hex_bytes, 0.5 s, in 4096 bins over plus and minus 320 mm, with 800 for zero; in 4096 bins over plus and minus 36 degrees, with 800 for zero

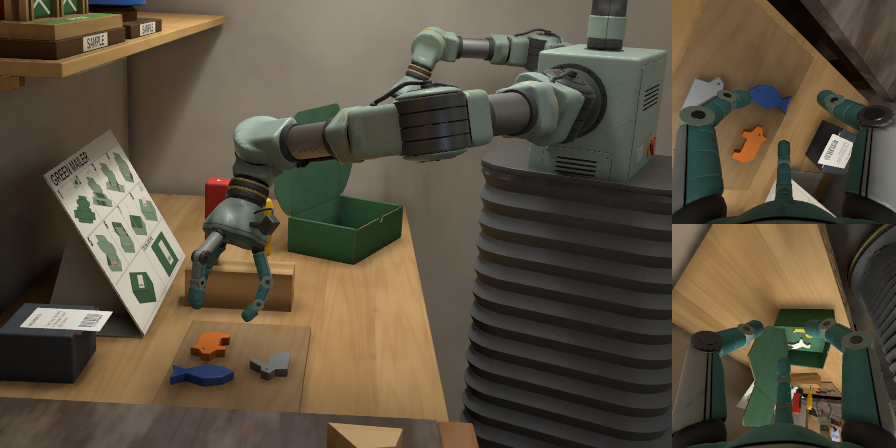R 152 367 2101, -35 92 -17, 44 0 -90, 54, tips 0 -35 147, 30 17 147, -30 17 146. L -152 452 1171, -23 87 -44, -41 -50 -76, 83, tips 0 50 146, 43 -25 147, -43 -25 147. Base. Camera 1438, 1 27 96, 100 -5 0

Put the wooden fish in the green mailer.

8007FE8018008008009DF8008008008008008008008008007FF7ED81C8008008006AB800800800800800800800800800800800800
